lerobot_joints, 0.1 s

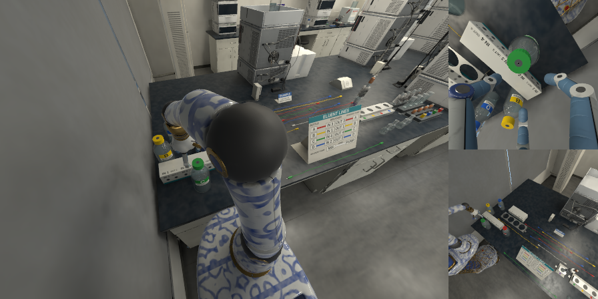R joints -57 9 -40 113 3 50 -91, 458 128 288, 18 -1 -98, -28 96 -6, 81, tips 0 -49 147, 42 24 147, -42 24 146. Torso joints 576. Base. Camera 13 123 798, 62 -23 -75, -35 -94 0
{"j1.pos": -56.6, "j2.pos": 9.0, "j3.pos": -39.9, "j4.pos": 113.1, "j5.pos": 3.0, "j6.pos": 50.1, "j7.pos": -90.9, "grip.pos": 57, "thumb_x.pos": 0.0, "thumb_y.pos": -48.7, "thumb_z.pos": 146.7, "index_x.pos": 41.8, "index_y.pos": 24.1, "index_z.pos": 146.8, "middle_x.pos": -42.2, "middle_y.pos": 24.1, "middle_z.pos": 146.3, "t1.pos": 575.8, "forward.pos": 0.0, "left.pos": 0.0, "turn_left.pos": 0.0}

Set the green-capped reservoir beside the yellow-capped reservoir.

{"j1.pos": -54.2, "j2.pos": 6.4, "j3.pos": -40.7, "j4.pos": 115.3, "j5.pos": 2.3, "j6.pos": 51.9, "j7.pos": -95.3, "grip.pos": 57, "thumb_x.pos": 0.0, "thumb_y.pos": -48.9, "thumb_z.pos": 146.7, "index_x.pos": 42.1, "index_y.pos": 24.4, "index_z.pos": 146.8, "middle_x.pos": -42.5, "middle_y.pos": 24.2, "middle_z.pos": 146.4, "t1.pos": 575.7, "forward.pos": 0.0, "left.pos": 0.2, "turn_left.pos": 0.0}
